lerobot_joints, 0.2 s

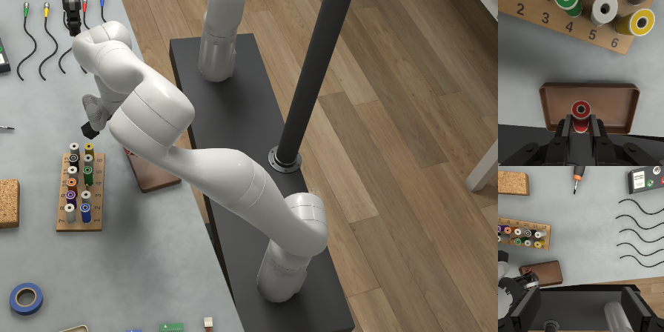R joints -4 16 -40 76 10 91 146, 430 -163 328, 0 0 -100, 0 -100 0, 85. L joints 10 44 -58 95 29 68 95, 327 11 100, -19 2 -98, 16 -99 -5, 19. Camera 443 842 1240, -25 -52 -81, -96 24 14
{"right_j1.pos": -4.2, "right_j2.pos": 16.3, "right_j3.pos": -39.6, "right_j4.pos": 76.3, "right_j5.pos": 10.3, "right_j6.pos": 91.0, "right_j7.pos": 145.9, "right_grip.pos": 100, "left_j1.pos": 10.4, "left_j2.pos": 43.6, "left_j3.pos": -58.4, "left_j4.pos": 95.4, "left_j5.pos": 29.0, "left_j6.pos": 68.3, "left_j7.pos": 95.0, "left_grip.pos": 22}

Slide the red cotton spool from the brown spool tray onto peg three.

{"right_j1.pos": -4.2, "right_j2.pos": 16.3, "right_j3.pos": -39.6, "right_j4.pos": 76.3, "right_j5.pos": 10.3, "right_j6.pos": 90.9, "right_j7.pos": 145.9, "right_grip.pos": 100, "left_j1.pos": 10.9, "left_j2.pos": 37.9, "left_j3.pos": -58.0, "left_j4.pos": 99.7, "left_j5.pos": 33.3, "left_j6.pos": 64.8, "left_j7.pos": 93.4, "left_grip.pos": 0}
